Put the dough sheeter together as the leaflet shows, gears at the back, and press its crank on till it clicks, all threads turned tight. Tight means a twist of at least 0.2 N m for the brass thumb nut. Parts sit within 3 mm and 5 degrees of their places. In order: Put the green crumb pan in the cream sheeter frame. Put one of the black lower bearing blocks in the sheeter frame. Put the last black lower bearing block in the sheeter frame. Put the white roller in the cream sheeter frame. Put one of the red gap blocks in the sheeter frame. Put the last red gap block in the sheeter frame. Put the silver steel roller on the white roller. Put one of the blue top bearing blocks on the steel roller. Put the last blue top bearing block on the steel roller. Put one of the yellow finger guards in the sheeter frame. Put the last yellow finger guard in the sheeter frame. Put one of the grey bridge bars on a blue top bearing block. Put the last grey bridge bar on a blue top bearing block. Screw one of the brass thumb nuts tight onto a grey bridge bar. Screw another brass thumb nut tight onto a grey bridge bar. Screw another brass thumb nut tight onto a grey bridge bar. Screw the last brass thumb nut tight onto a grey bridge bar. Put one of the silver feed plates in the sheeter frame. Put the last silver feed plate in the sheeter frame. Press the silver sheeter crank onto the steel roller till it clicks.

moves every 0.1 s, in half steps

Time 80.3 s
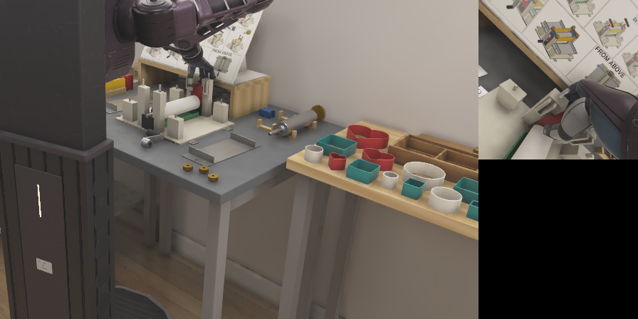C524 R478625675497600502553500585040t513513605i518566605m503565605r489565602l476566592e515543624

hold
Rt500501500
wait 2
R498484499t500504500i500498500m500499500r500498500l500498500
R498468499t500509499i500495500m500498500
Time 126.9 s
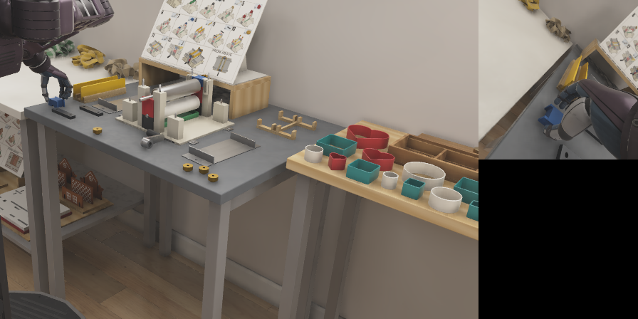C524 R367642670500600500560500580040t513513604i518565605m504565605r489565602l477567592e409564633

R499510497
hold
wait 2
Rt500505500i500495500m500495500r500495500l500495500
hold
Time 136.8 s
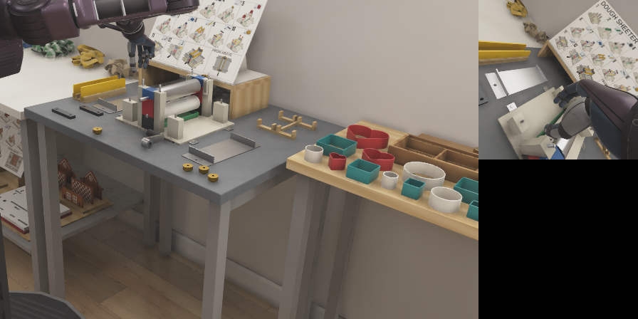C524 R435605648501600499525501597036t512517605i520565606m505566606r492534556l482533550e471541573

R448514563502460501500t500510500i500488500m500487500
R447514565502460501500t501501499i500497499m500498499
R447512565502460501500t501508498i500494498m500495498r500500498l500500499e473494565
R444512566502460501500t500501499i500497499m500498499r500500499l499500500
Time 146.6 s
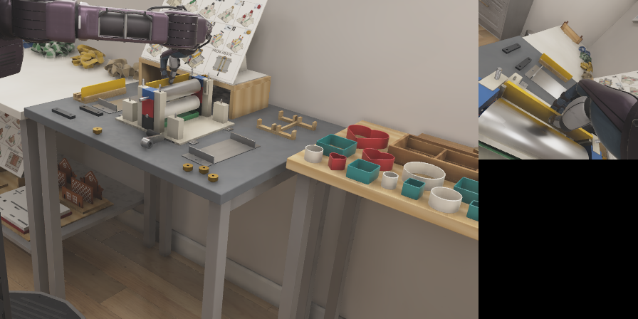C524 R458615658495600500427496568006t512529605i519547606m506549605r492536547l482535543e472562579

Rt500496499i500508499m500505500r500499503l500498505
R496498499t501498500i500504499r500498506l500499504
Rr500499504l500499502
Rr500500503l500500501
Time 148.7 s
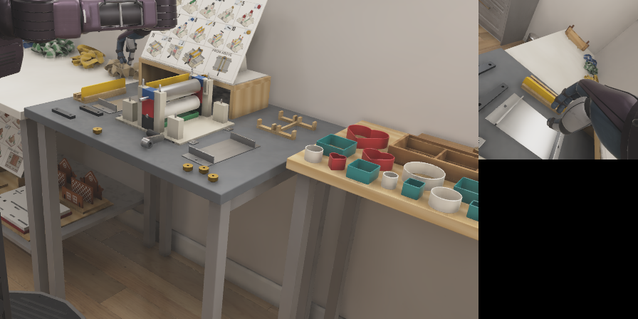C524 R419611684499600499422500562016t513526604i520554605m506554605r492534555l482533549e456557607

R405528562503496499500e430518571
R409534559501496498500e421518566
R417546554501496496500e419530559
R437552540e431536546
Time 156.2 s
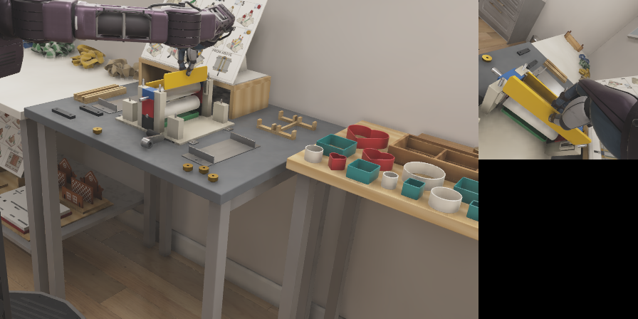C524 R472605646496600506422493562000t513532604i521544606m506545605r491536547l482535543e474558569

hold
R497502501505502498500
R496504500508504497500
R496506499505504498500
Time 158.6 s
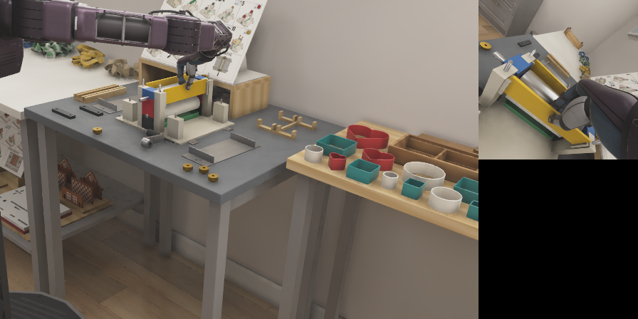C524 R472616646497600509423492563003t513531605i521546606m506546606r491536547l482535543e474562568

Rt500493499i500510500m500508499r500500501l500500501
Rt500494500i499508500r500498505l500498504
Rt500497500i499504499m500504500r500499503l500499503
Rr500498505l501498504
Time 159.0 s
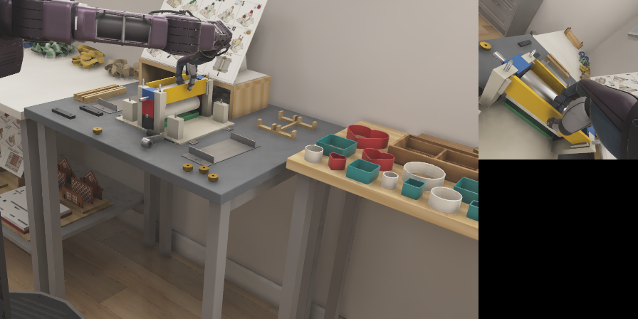C524 R472616646497600509423492563017t513525604i520554606m506554605r491535551l481534546e474562568

Rr500499504l501499503
Rl501499503
hold
Rr500500501l500500501
Rr500500501l500500501
R498496499t500494500i500506500m500506500
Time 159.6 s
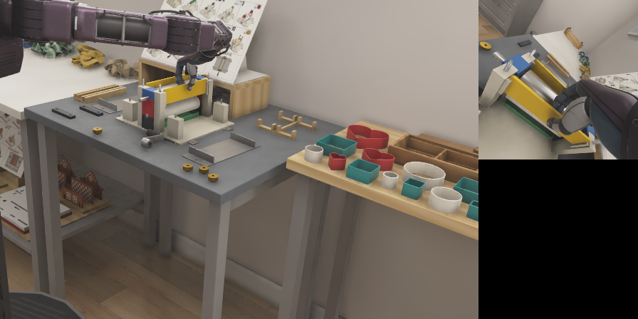C524 R472616646497600509423492563016t513525604i520553605m506554605r491534555l482533550e474562568

R498480499t500493500i500507500m500507500
R496460500500502500500e502478494
R485436501498506499500
R474424501498510499500
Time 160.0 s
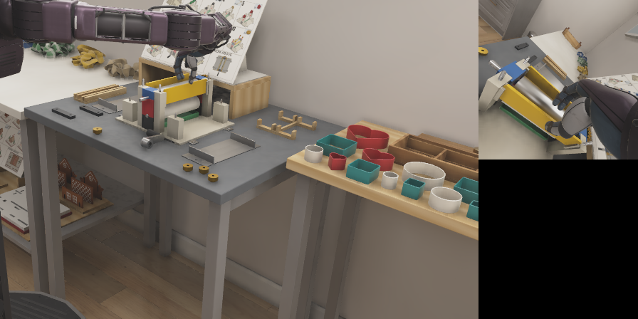C524 R471608647498600509424492565029t513519604i520560605m506560605r491534555l482533550e474559566

R452440501497520501500
R433468502497532501500
R419496503497536501500
R418514503499536502500
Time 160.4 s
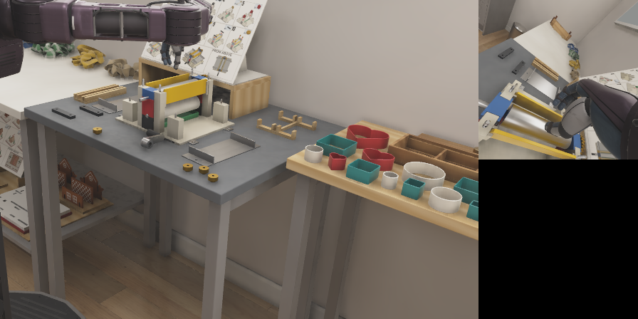C524 R459600647499600507438494579030t513518604i520560605m506560605r491534555l482533550e475555561

R419522503499538502500
R420524501497538501500
R418524503497538501500e499494519
R418526503499538502500e497494529
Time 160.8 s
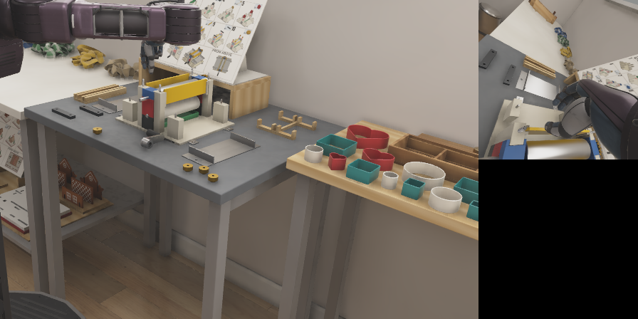C524 R442606647501600506462495592030t513518604i520560605m506560605r491534555l482533550e475555562

R419526503499536504500
R419526503497538503500
R419524503497538501500
R419524505500538500500
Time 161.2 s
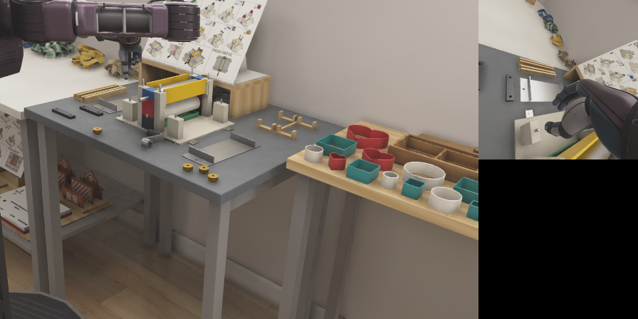C524 R426611648501600504487496599030t513518604i520560605m506560605r491534555l482533550e473556574

R419524505499538502500
R419524503499538502500e463524595
R419526503497538501500e451512605
R418526503497538501500e432476620
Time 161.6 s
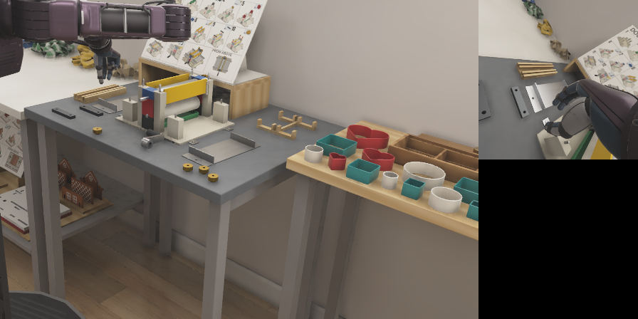C524 R409616649501600503515497599030t513518604i520560605m506560605r491534555l482533550e465561594

R417526504497538501500e405430629
R419524503497538501500e376404626
R422524502496538500500e362414608
R422526502497538501500e357444587
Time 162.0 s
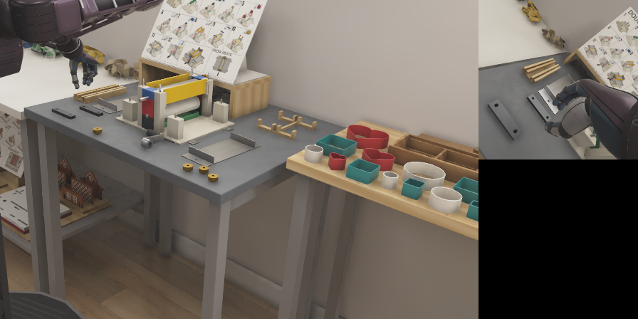C524 R393622649501600501541499591030t513518604i520560605m506560605r491534555l482533550e441545619

R426540502497536501500e367482567
R435552501498530499500e382512551
R456552498498520499500e426530531
R479542498e466536515
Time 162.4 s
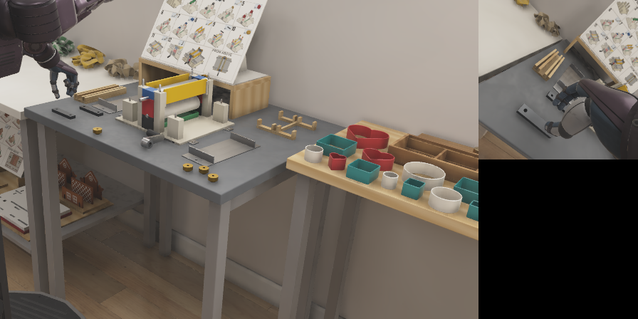C524 R380632650501600499559500580030t513518604i520560605m506560605r491534555l482533550e418546630

R496526499e492524505
hold
hold
R496498499
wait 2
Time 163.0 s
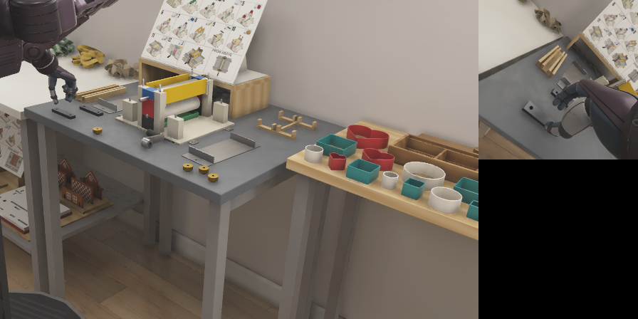C524 R379635650501600499560500580030t513518604i520560605m506560605r491534555l482533550e417549631

hold
R498500499
Re497500501
Re499498502
Re499498502
R499502497e497498503
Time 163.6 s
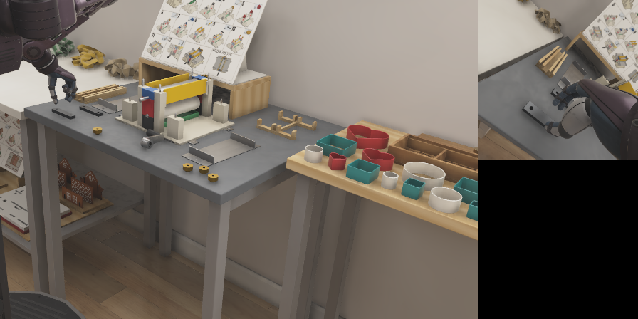C524 R379635650501600499560500580030t513518604i520560605m506560605r491534555l482533550e417548631

Re497494503
Re492494503
R498502499
Re497498503
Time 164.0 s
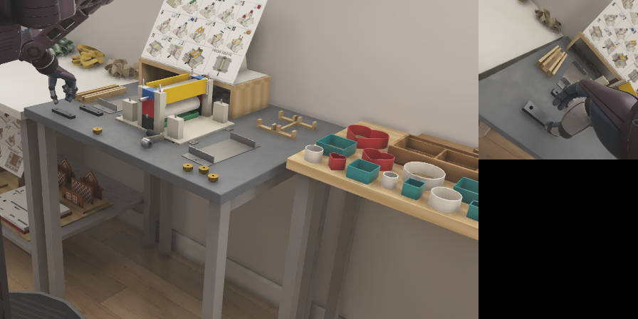C524 R379635650501600499560500580030t513518604i520560605m506560605r491534555l482533550e415547632

Re495494502
Re496494500
Re498498499
Re496492499
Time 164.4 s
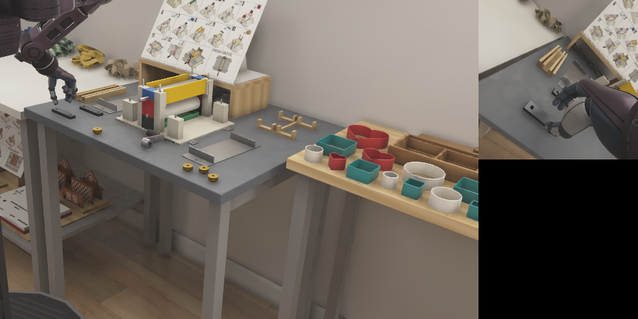C524 R379635650501600499560500580030t513518604i520560605m506560605r491534555l482533550e415547632

Re492490499
Re492492499
Re493492497
Re493492497
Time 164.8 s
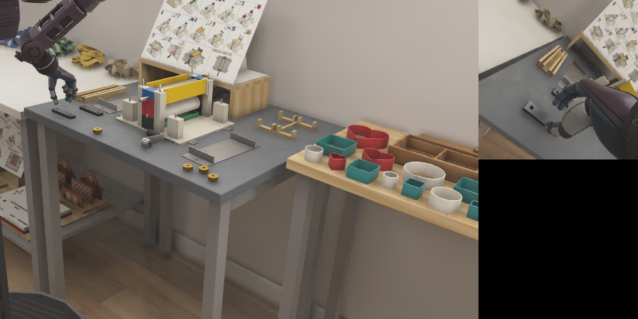C524 R379635650501600499560500580030t513518604i520560605m506560605r491534555l482533550e413545632

Re493492497
Re493492495
Re493492495
Re493492495
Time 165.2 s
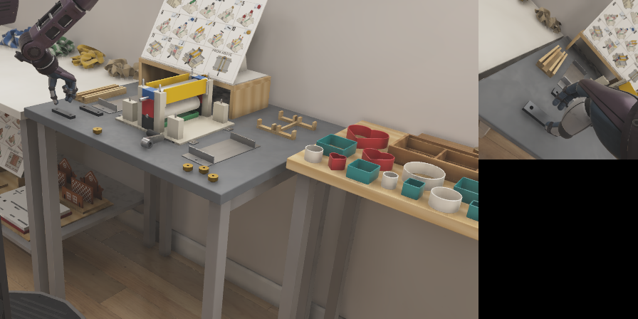C524 R379635650501600499560500580030t513518604i520560605m506560605r491534555l482533550e411543631

Re494492493
Re492490493
Re490488492
R498498499e492490493
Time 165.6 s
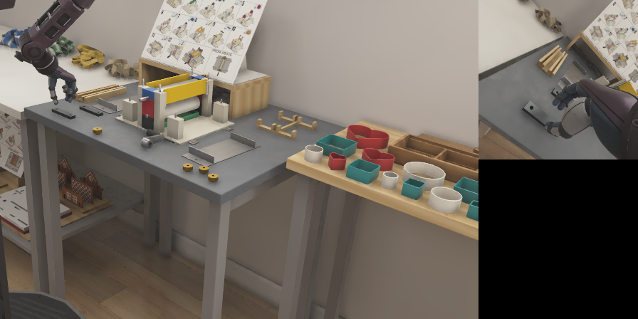C524 R379635650501600499560500580030t513518604i520560605m506560605r491534555l482533550e409541630

Re494492493
Re496494494
hold
R499498497e499496497
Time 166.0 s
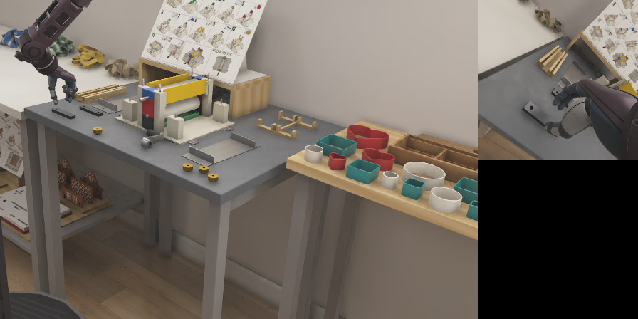C524 R379635650501600499560500580030t513518604i520560605m506560605r491534555l482533550e408540628

Re499496497
hold
hold
hold
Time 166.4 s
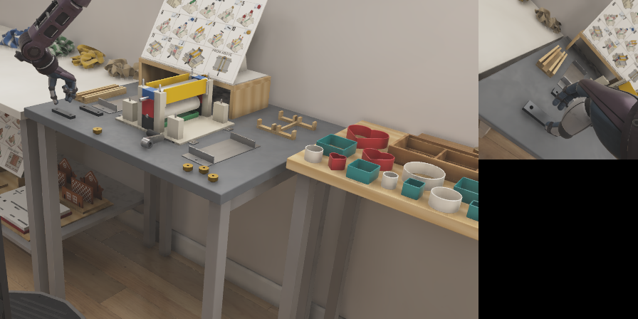C524 R379635650501600499560500580030t513518604i520560605m506560605r491534555l482533550e408540628

R499518502500502500500e504522491
R501538503e508546479
R502546501e508554473
R500542500e508548473
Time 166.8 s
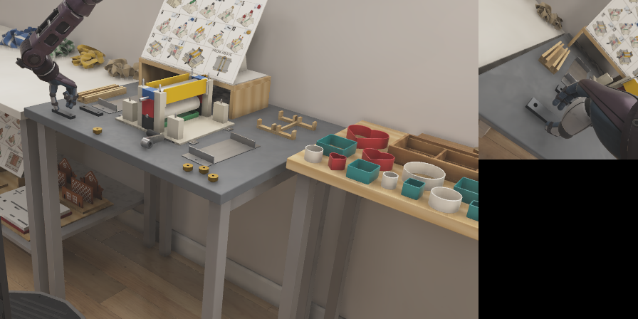C524 R380642650501600499561501580030t513518604i520560605m506560605r491534555l482533550e409547625

R500526500502500501500
hold
hold
Rt500506500i500496500m500495500
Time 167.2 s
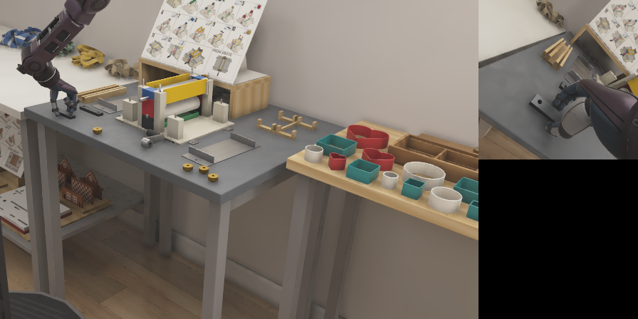C524 R380645650500600499561500580030t513518604i520560605m506560605r491534555l482533550e410551623

hold
hold
Rt500506500i500496500m500495500
Rt500505500i500496500m500495500
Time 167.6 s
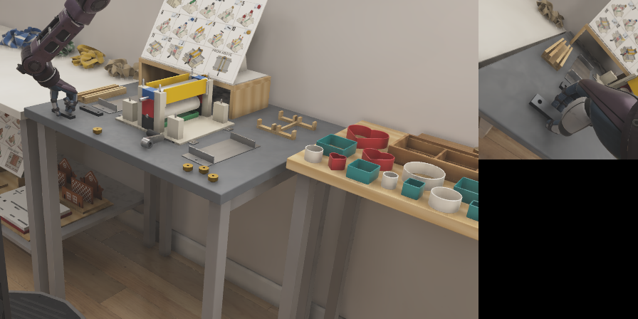C524 R380645650500600499561501580020t513522605i520555605m506554605r491534555l482533550e410551623

Rt500505499m500495500
Rt500505499i500496500m500499500
Rt500502499i500496500
Rt500503499i500501500m500499499
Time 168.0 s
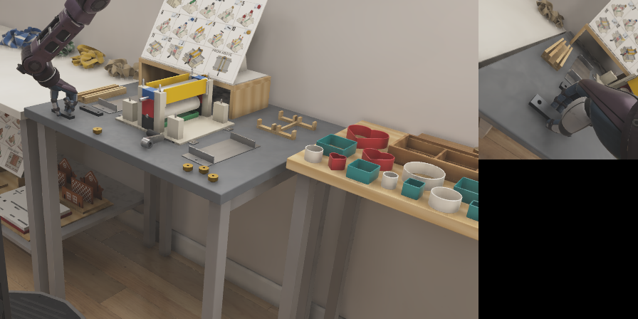C524 R380645650500600499561500580018t513522605i520552605m506552605r491534555l482533550e410551623

Rt500510498i499498499m500495498r500500499l500500499
Rt501517495i499496498m499492497r500500497l501500498
Rt502521494i499492498m499491497
R500498500l501500498
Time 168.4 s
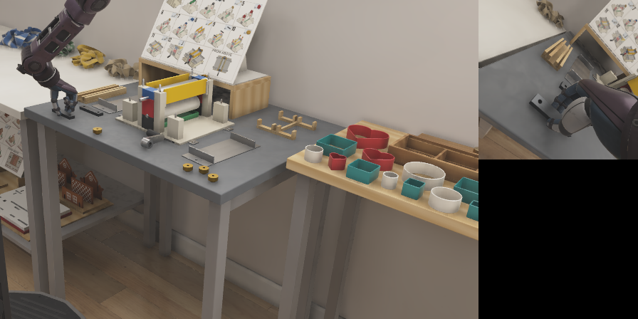C524 R380645650500600499561500580015t513524604i520552605m505552605r491534553l483533548e410551623

R500480500t501518494m500491496r500500498l501500498e515492499
R504456501i498492497r500500498e534484500
R519428505r500500498l500500498e563472498
R541414509
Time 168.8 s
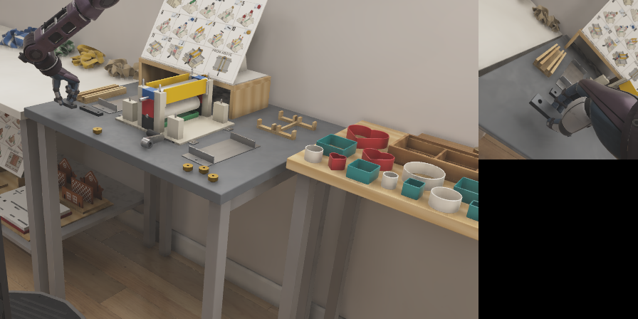C524 R383634651500600499561500580015t513524604i519552605m506552605r492534551l483533546e417548623

R566420517r500500498l500500498
R585434520
R596448522e579436485
R601456522r500501498l500501499e574438479
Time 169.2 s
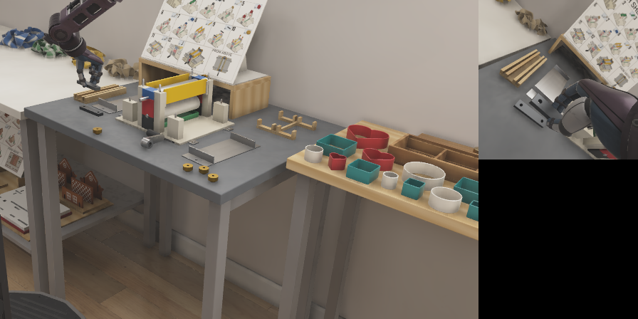C524 R401621655500600500561500580015t513524604i519552605m506552605r492534549l482533545e434535621

R603460522
R603460522e576462454
R603458522e576476441
R603460522e573488432
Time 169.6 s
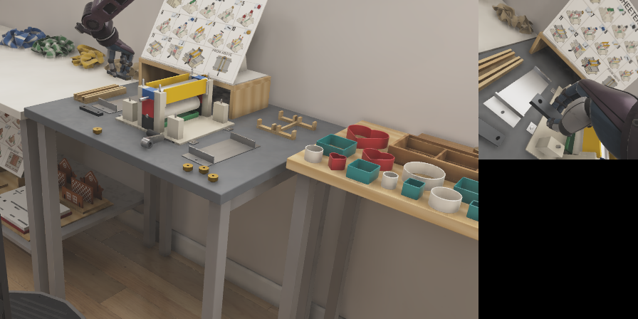C524 R423613660500600499561501580015t513524604i519552605m506552605r492534548l482534544e450526612

R604460525e560488438
R605460523e547474450
R602458524
R598460523e530474462
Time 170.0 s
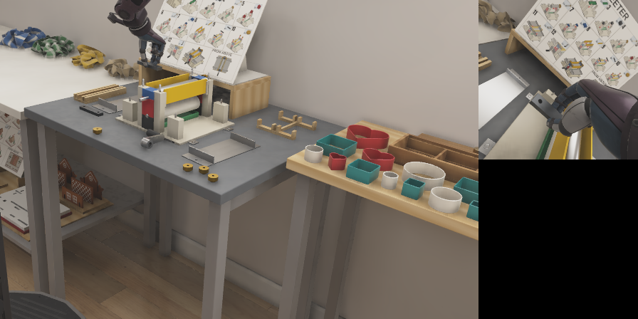C524 R445605665500600499560501580015t513524604i519552605m506552605r492534548l482534544e460521601

R601458522e528484461
R603458522
R605462523
R602468524
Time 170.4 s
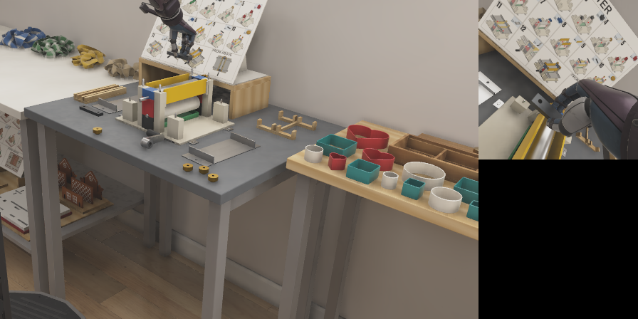C524 R467597670500600499561501580015t513525604i519552605m506552605r492534548l482534544e464518595

R593500521
R577534517
R544550508e482534525
R515548501
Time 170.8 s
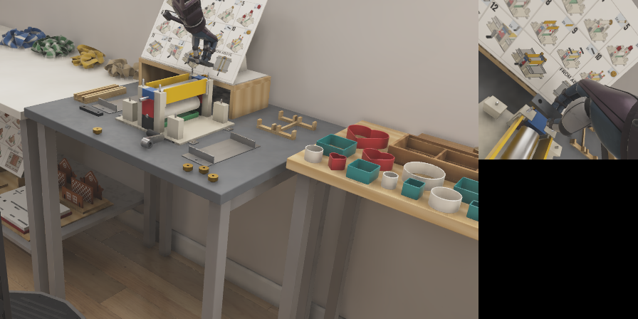C524 R481603674500600499561501580015t513525604i519552605m506552605r492534548l482534544e462522598

R498528499
R496510499
hold
hold
R496498499
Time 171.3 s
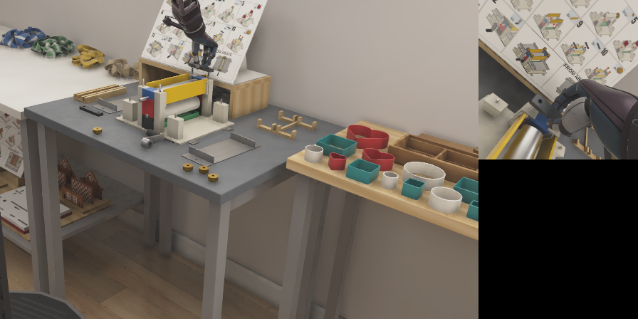C524 R481606673500600499561501580015t513525604i519552605m506552605r492534548l482534544e461524599

R497500497501498498500
R497502497501494496500
R495506496504492495500
R495508496
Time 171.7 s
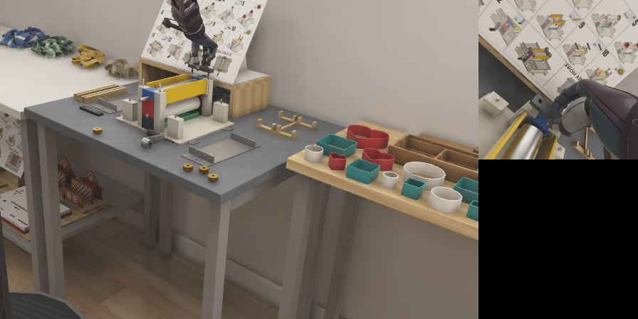C524 R481607673502600501558498582015t513525604i519552605m506552605r492534548l482534544e461525598

R497508497
R498508499
hold
R496500499
